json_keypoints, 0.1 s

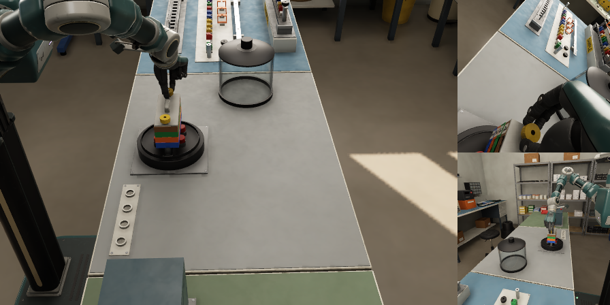R 393 22 155, 0 -1 -100, 9 100 -1, 16, tips 15 32 124, 24 61 125, 6 64 125, -10 43 56, -22 42 51. Base. Camera 537 -1034 832, 1 76 -65, 100 -2 0
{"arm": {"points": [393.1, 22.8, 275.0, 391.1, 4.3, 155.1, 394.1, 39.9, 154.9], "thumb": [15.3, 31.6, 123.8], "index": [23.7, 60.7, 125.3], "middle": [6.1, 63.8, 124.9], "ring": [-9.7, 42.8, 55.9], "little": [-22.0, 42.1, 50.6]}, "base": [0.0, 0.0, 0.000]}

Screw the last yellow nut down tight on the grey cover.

{"arm": {"points": [394.1, 23.9, 276.7, 393.1, 12.4, 156.8, 394.9, 34.2, 156.6], "thumb": [15.3, 32.6, 123.8], "index": [23.7, 58.7, 125.3], "middle": [6.1, 62.8, 124.9], "ring": [-9.9, 42.6, 55.7], "little": [-21.3, 41.3, 51.0]}, "base": [0.1, 0.1, 0.000]}
